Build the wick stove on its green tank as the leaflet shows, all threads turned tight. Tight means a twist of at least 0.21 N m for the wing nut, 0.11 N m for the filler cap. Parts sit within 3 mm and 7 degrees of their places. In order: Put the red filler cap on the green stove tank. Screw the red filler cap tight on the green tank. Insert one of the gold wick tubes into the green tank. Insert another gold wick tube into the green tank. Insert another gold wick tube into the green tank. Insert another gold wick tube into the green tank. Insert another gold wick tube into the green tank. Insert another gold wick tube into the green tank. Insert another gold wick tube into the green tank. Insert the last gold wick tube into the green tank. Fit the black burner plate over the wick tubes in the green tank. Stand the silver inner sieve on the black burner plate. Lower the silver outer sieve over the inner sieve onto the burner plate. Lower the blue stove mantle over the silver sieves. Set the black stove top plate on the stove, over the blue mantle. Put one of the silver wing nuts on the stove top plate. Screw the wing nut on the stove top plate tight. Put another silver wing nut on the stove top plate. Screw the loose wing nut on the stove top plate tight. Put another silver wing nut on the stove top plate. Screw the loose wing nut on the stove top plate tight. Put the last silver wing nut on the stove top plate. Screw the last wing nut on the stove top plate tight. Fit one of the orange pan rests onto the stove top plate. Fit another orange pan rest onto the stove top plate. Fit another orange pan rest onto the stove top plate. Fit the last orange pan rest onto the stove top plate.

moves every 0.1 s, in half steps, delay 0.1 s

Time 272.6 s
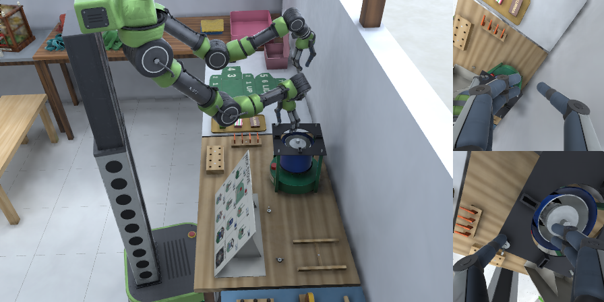C541 R556767599504600495557493418072t500455645i512545646m488545647e488706545 L577721648500600499588500548026t500523645i512479647m488479646e480696630

R502498477
R498500478
R493500478t500502500
R490498479
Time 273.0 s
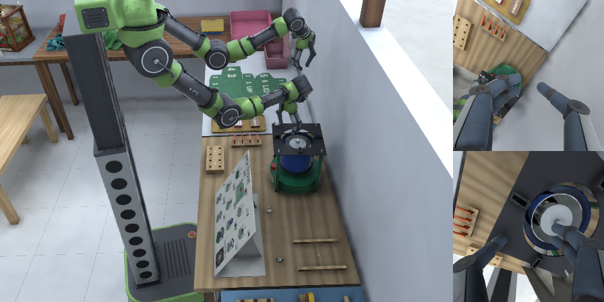C541 R556767596504600495557493418072t500455645i512545646m488545647e488707543 L577721648500600499588500548026t500523645i512479647m488479646e480696630

R485498482t500501501
R481498482
R480500486
R478500490
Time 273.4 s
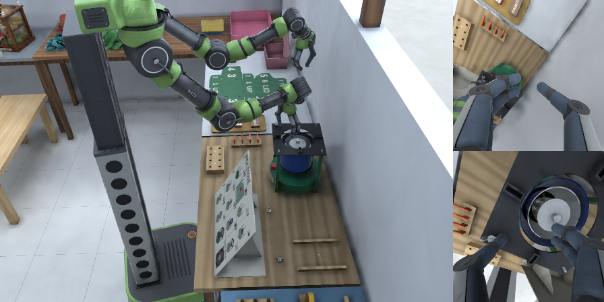C541 R555767593504600495556493418071t500456646i512545646m488545647e486709541 L577721648500600499588500548026t500523645i512479647m488479646e480696630

R476500495t500499500
R476498502t500498500
R476498506t500497500
R478498509
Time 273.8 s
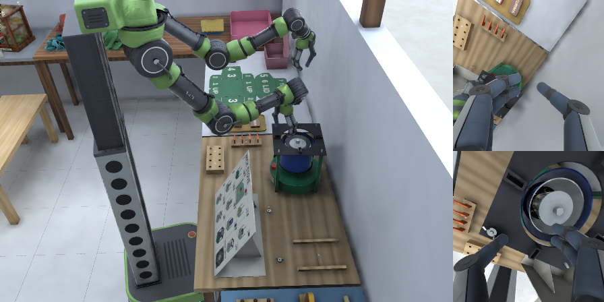C541 R551767593504600495557493418070t500457646i512545646m488545647e482712540 L577721648500600500588500548026t500523645i512479647m488479646e480696630

R481500512t500496500
R484500515
R487500519t500495500
R491498520t500495499
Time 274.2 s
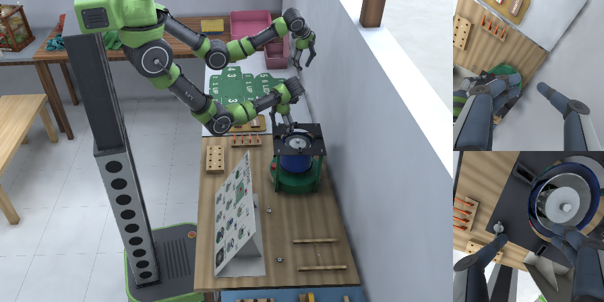C541 R548768595504600495557493418071t500457646i512545646m488545647e480713540 L577721648500600500588500548026t500523645i512479647m488479646e480696630

R497498520t500494499
R503498520
R508498520
R510498519t500497500
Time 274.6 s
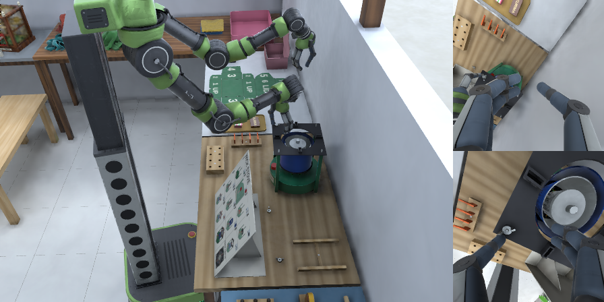C541 R548768598504600494557493418075t500453645i512545646m488545647e481712542 L577721648500600500588500548026t500523645i512479647m488479646e480696630

R512498513
R514498509t500499500
R505498504t500501500
R498496499
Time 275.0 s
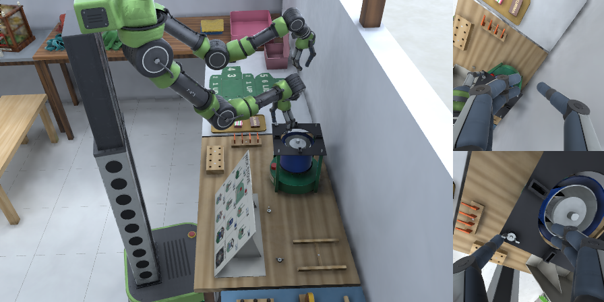C541 R550768601504600494557493418077t500450645i512545646m488545647e484709544 L577721648500600499588500548026t500523645i512479647m488479646e480696630

R494488498t500503501
R495480496t500501500i500494493m500494493
R496472499i500488485m500488485
R496472499500498500500i500488485m500488485
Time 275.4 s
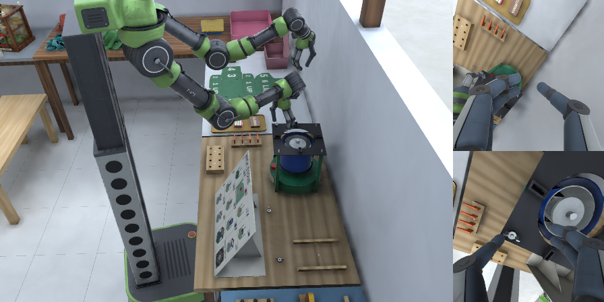C541 R550766601504600495557493418072t500452645i512541643m488541644e483710544 L577721648500600499588500548026t500523645i512479647m488479646e480696630

R496480500500492500500i500489490m500490490
R494492504499484502500t500502500i500496498m500496498
R492500505501474503500t500511500m500499501
R490502509503466503500t500505497i500495499m500495499
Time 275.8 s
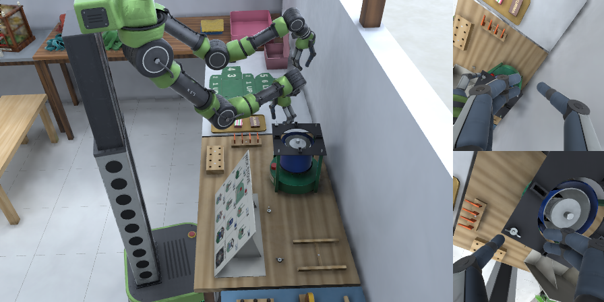C541 R549763601503600495564494423058t500454645i512529632m488529632e485709545 L577721648500600500588500548026t500523645i512479647m488479646e480696630

R490504509504460501500t500512486i500495499
R488506510503458503500t500509485m500497498
R488510510503458503500t500510488m500498500
R488510510503458503500t500510495m500499500
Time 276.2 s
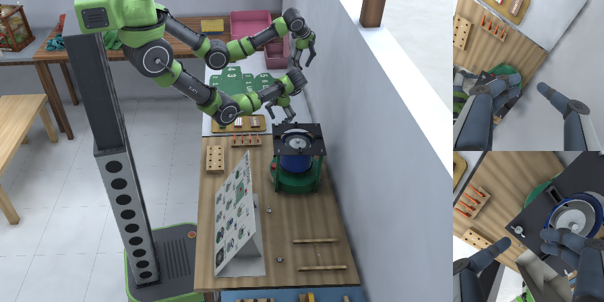C541 R548764603503600498581496441041t500467631i512525631m488525631e487706548 L577721648500600500588500548026t500523645i512479647m488479646e480696630

R488514510503458503500t500504499i500495498m500494498
R488514510503460503500t500500499i500499500m500499500
R488514509500464504500t500503499
R491512507501470503500i500502501
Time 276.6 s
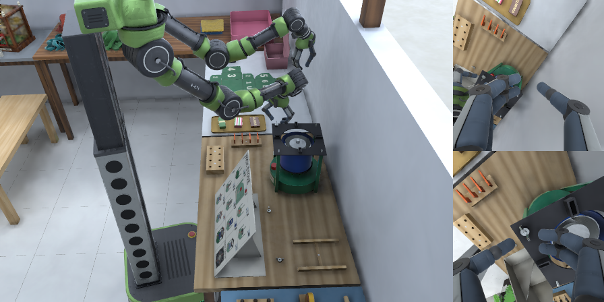C541 R546767605501600500593499462034t500471630i512523630m488523630e490702551 L577721648500600500588500548026t500523645i512479647m488479646e480696630

R492508505501476503500
R495506502499484502500
R496502500
hold
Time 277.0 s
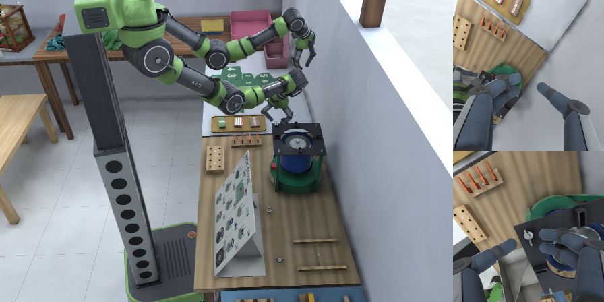C541 R546769606500600500596500473032t500475629i512524631m488524631e492699553 L577721648500600499588500548026t500523645i512479647m488479646e480696630

hold
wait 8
R497496497
hold
hold
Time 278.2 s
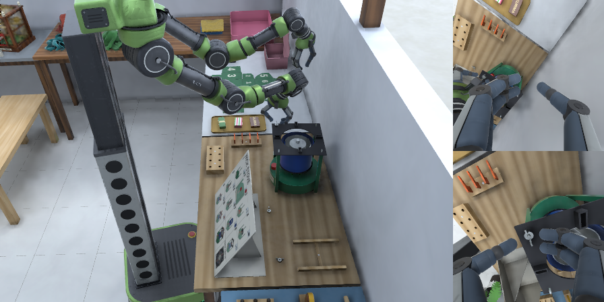C541 R546768606500600499596500473032t500475629i512524631m488524631e492699553 L577721648500600499588500548026t500523645i512479647m488479646e480696630

hold
R497508497503496499500
R496518494503492499500t500504500i500496500m500496500
R496526494i500495500m500495500
R498526495t500505500i500495500m500495500
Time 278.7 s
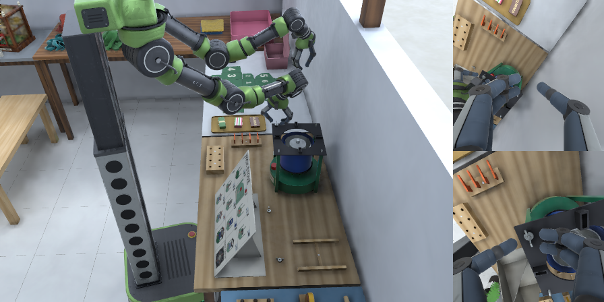C541 R545770606500600500597500475031t500476629i512523631m488523631e492699553 L577721648500600499588500548026t500523645i512479647m488479646e480696630

R497518497t500504500i500495500m500495500
Rt500504500i500495500m500495500
Rt500504500i500495500m500495500
Rt500504501i500495500m500495500
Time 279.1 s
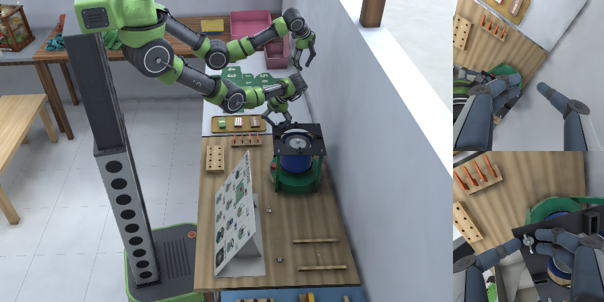C541 R545774606500600500597500477018t500482629i512516631m488516631e492699554 L577721648500600499588500548026t500523645i512479647m488479646e480696630

Rt500504501i500495500m500495500
Rt500505500i500495500m500495500
Rt500503500i500495500m500498500
R499500497500504500500t500501499i500499499
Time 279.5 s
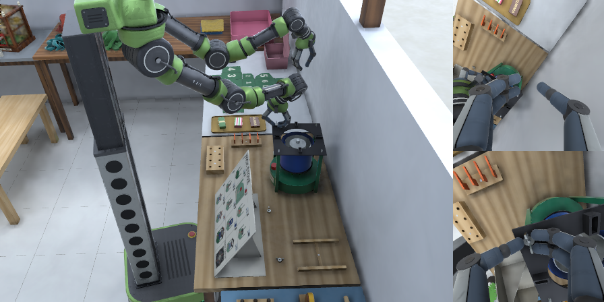C541 R545774606500600501597500476009t500486630i512512631m488512631e492699554 L577721648500600499588500548026t500523645i512479647m488479646e480696630

R498500499500526500500t500507496i500495497m500494497
R496500499500550500500t500513491i500491494m500490494
R497500497500568500500t500517488i500488493m500487492
R497498497500574500500m500486492
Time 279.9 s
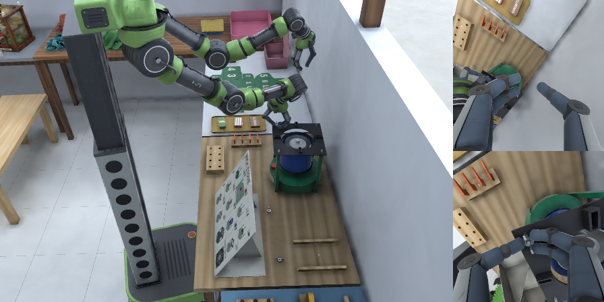C541 R545774606500600500591500459007t500488628i512510631m488512631e489703551 L577721648500600499588500548026t500523645i512479647m488479646e480696630

R498500495500576500500t500512493m500486491
R498500495500576500500i500488493m500485491
R498500495500576500500t500511495
R498500495500578500500
